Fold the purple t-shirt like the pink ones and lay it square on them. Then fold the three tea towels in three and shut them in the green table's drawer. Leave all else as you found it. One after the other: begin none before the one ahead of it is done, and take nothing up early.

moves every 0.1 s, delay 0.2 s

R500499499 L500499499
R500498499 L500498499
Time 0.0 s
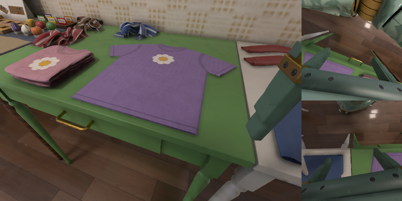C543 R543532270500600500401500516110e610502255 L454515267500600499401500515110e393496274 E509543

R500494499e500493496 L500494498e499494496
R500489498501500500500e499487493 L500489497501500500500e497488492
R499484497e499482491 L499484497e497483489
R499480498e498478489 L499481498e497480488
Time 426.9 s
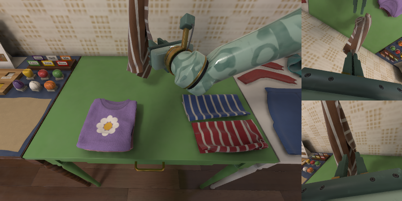C550 R503555358461515591592500539020e584508297 L492505367499590544405513471002e465493287 E500550

R498499508e503508502
R497500509
R496501510
R494501512
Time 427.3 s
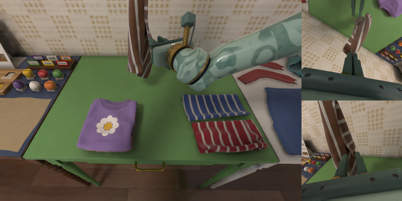C550 R503555362459514590591500541020e587511297 L492505367499590543405513471002e465493287 E500550

R492501513
R491502514
R491502514
R495501509
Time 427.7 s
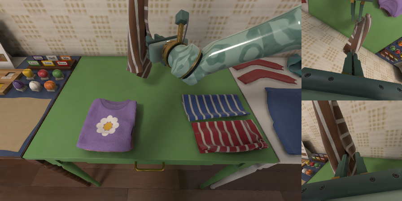C550 R500556368459514590591500541020e584512299 L492505367499590544405513471002e465493287 E500550

hold
hold
hold
hold
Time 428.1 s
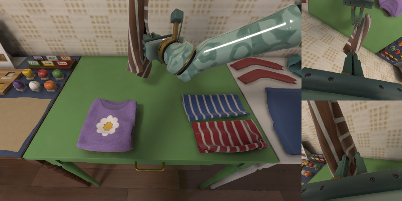C550 R498557371459514590591500541020e581513300 L492505367499590543405513471002e465493287 E500550

hold
hold
hold
R500499499500500500493
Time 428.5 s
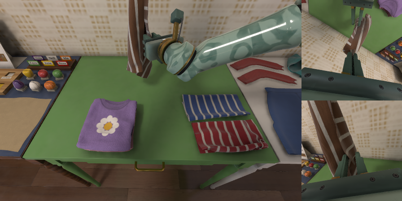C550 R498557371459514590591500541020e581513300 L492505367499590543405513471002e465493287 E500550

hold
hold
hold
R499499499500500500495
hold
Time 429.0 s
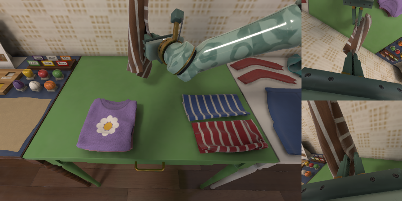C550 R498556371459514590591500541013e581513300 L492505367499590543405513471002e465493287 E500550

R500500500500500500495
hold
hold
R500499499
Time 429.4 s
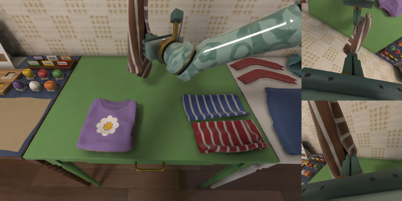C550 R498556371459514590591500541002e581513300 L492505367499590543405513471002e465493287 E500550

hold
hold
hold
R505498497499493499500 L499500499501501500500
R509497495497486497500 L499502497501502500500
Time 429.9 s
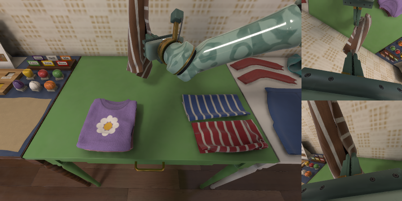C550 R498556371459514590591500541002e581513300 L492505367499590543405513471002e465493287 E500550

R510496493496483497500 L499501496501503499500
R511497493497484497500 L499502496501503500500
R512497494498484497500 L499503497500503500500
R512497494498484497500 L499503497500502500500
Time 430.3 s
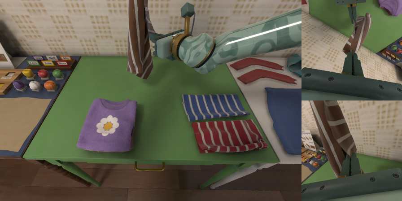C550 R502555369443519580582500558002e589511296 L491506367501589545404514474002e457489287 E500550

R512497494498485497500 L499502497501502500500
R511497495499485497500 L499502497501503500500
R511496495499484496500 L499503496500503500500
R512497495499484496500 L500503496500503500500
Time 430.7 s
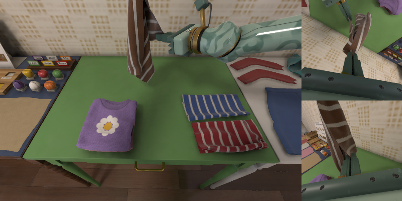C550 R507554367428524565566498575002e600514292 L491508366502589545404514478002e450487287 E500550

R512497496499484496500 L500503496501502500500
R513497496499483496500 L499504497501502500500
R513497496499482497500 L499504497500503501500
R512496495499482498500 L500504497500503501500
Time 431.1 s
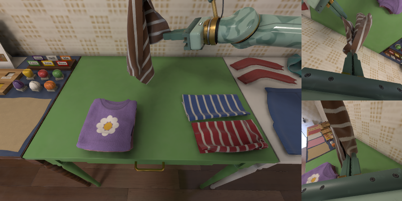C550 R512553365416530546547495588002e608524289 L491510364504589546403514481002e446486287 E500550

R512496495500484499500 L500504496501503500500
R512495495500486500500 L499504496501503500500
R511495495501489501500 L499503496501503500500
R512494495501492500500 L500504496501503501500e494497497
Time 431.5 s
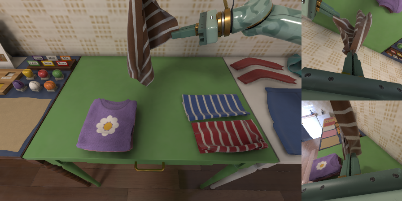C550 R518552364409533524523495597002e609532290 L491512363506588547402514486002e442486287 E500550

R514494495501495498500 L500504496501503501500
R514492495501498495500 L499504496501503500500
R515491495501499492500 L499503496501504500500
R515489495501499489500 L499504496501504500500
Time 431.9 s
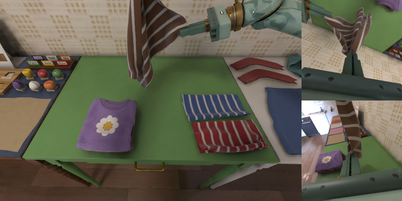C550 R524549362407534515513493599002e609532290 L491514362507588547401513490002e438485286 E500550

R516488495500499486500 L500504496502504500500
R515487495500500484500 L500504496502504500500
R514487495500500483500 L500504495501504500500
R513487495500500483500 L499505495501503500500
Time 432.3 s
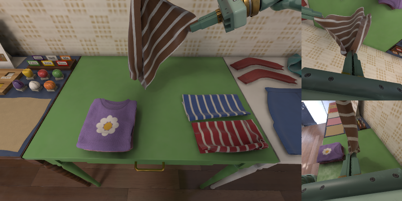C550 R531545360415550514511490599002e610524287 L491516360510587549401513496002e434485286 E500550

R511487496500500484500 L500505496501503500500
R510487496501500484500 L500504496501504500500
R509487496501501485500 L500504496501504500500
R507487495500500486500 L500504496501503500500
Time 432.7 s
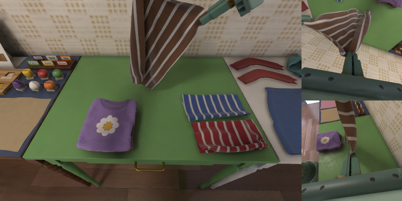C550 R537539359429569515508487599002e608512286 L491518359512586550401513501002e430486286 E500550

R506487496500500486500 L499504496500503500500
R506487496501500486500 L499505496500503501500
R505487496501500486500 L500505496501503501500
R505487496500500486500 L501504496
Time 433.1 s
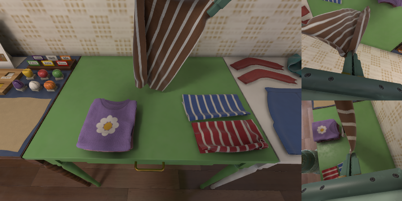C550 R540534357444581516506485599002e603503285 L491520358514586550401513506002e427487286 E500550

R504487496500500486500 L500504496500502500500
R503487497501500486500 L500505496500503500500
R502486497501501486500 L500505496501503501500
R501487496500501487500 L500504496501502501500
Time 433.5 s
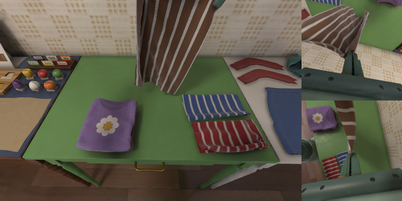C550 R542528356465592517503483599002e596494284 L491522356516585550401512510002e425487286 E500550

R501492497500500492500
R500497499500500497500
hold
hold
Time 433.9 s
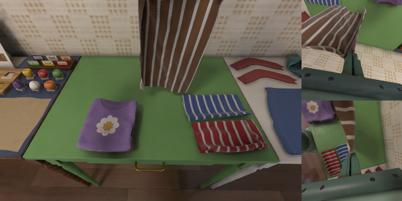C550 R543524355479596517501483598002e588488283 L491524355516585550401511512002e424488286 E500550

hold
hold
hold
hold
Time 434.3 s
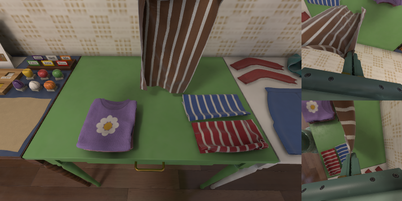C550 R543524355479596517501483599002e588488283 L491524355516585550401511512002e424488286 E500550

hold
hold
hold
hold
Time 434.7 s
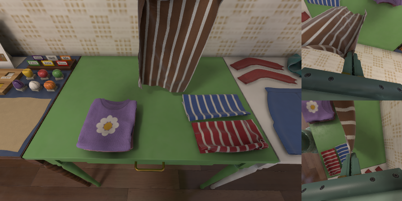C550 R543524355479596517501483599002e588488283 L491524355516585550401511512002e424488286 E500550

hold
hold
hold
hold
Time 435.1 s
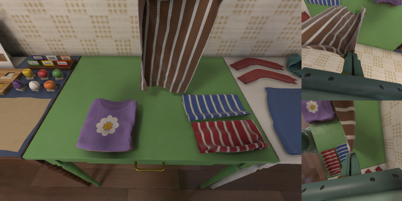C550 R543524355479596517501483599002e588488283 L491524355516585550401511512002e424488286 E500550

hold
hold
hold
hold
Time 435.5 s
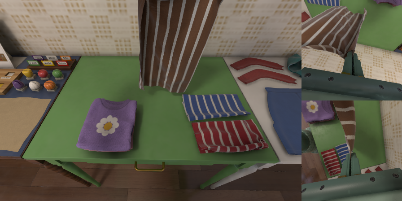C550 R543524355479596517501483599002e588488283 L491524355516585550401511512002e424488286 E500550

hold
hold
hold
hold
